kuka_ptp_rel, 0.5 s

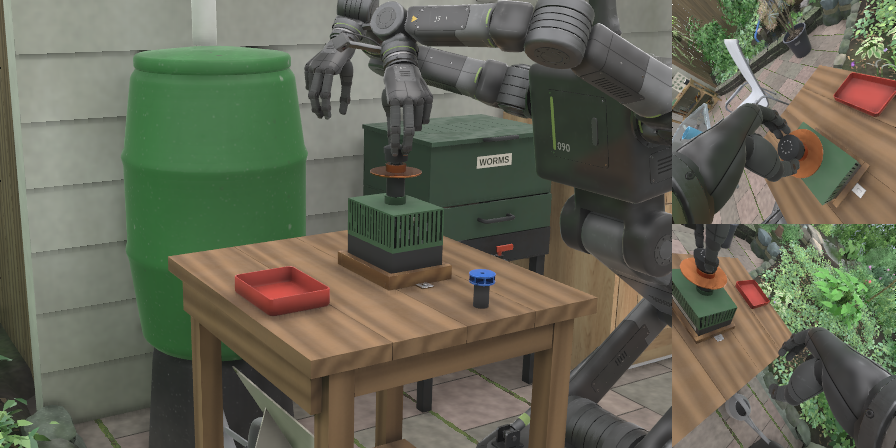R joints 120 65 -82 106 94 -78 20, 504 -272 254, 0 0 -100, 91 42 0, 48, tips 15 16 125, 24 78 126, 6 78 125, -10 40 66, -22 39 59. L joints 129 -4 -104 68 95 -113 130, 533 0 229, 0 1 -100, -37 -93 -1, 42, tips 16 -16 124, 24 -73 125, 6 -73 125, -11 -43 56, -22 -42 50. Torso joints 181. Base. Camera 1424 1340 519, -48 -84 -26, -87 50 1

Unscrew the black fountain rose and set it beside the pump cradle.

R: PTP_REL {A1 0.08, A2 0.04, A3 0.07, A4 -0.14, A5 0.11, A6 -0.08, A7 -0.16}
L: PTP_REL {A1 0.92, A2 17.05, A3 4.17, A4 23.83, A5 -12.02, A6 25.88, A7 -38.90}
L: GRIP(52.9)
L: SET_thumb({thumb_x -0.3, thumb_y 5.2, thumb_z 0.2})
L: SET_index({index_x -1.0, index_y -5.9, index_z 0.0})
L: SET_middle({middle_x 0.0, middle_y -5.9, middle_z 0.0})
L: SET_ring({ring_x -0.1, ring_y 0.9, ring_z 6.9})
L: SET_little({little_x 0.6, little_y 2.2, little_z 5.6})
SET_torso({t1 -0.9})
